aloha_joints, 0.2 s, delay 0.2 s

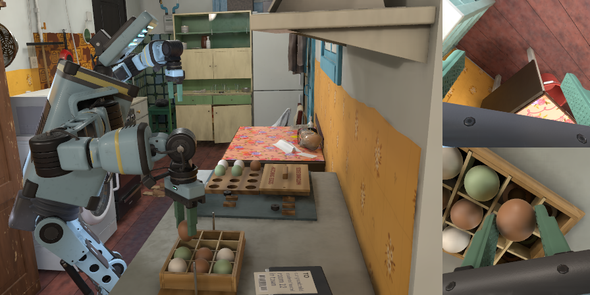R joints 122 127 -93 104 86 -94 -35, 155 -683 94, -1 -1 -100, -21 98 -1, 42. L joints 139 40 -86 107 114 -102 71, 430 168 295, 0 0 -100, 0 100 0, 110. Torso joints 426. Base. Camera -148 -1580 540, 40 88 -25, 91 -42 -3
[2.425, 0.690, -1.500, 1.874, 1.994, -1.789, 1.242, 1.00, 2.121, 2.212, -1.627, 1.820, 1.502, -1.632, -0.606, 0.38, 0.426, 0.000, 0.000, 0.000]

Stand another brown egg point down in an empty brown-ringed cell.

[2.432, 0.690, -1.496, 1.872, 1.998, -1.793, 1.242, 1.00, 2.132, 2.215, -1.723, 1.814, 1.476, -1.546, -0.607, 0.35, 0.423, 0.000, 0.000, 0.000]
